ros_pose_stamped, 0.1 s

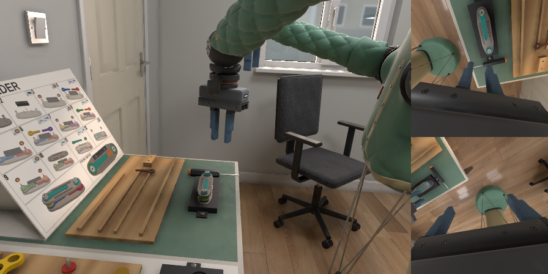R 537 84 1114, 0 0 -100, 0 -100 0, 110. L 549 329 960, 0 0 -100, 98 -21 0, 26. Base. Camera 359 993 1190, 31 -89 -32, -94 -34 4
right_pose: {position: {x: 0.5370, y: 0.0838, z: 1.1143}, orientation: {x: 1.000, y: 0.000, z: -0.001, w: 0.001}}
right_gripper: {position: 0.1100}
left_pose: {position: {x: 0.5488, y: 0.3292, z: 0.9603}, orientation: {x: -0.777, y: -0.629, z: 0.002, w: 0.001}}
left_gripper: {position: 0.0256}
base: {forward: 0.0000, left: 0.0000, turn_left: 0.000}

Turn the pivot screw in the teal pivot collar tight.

finished: true
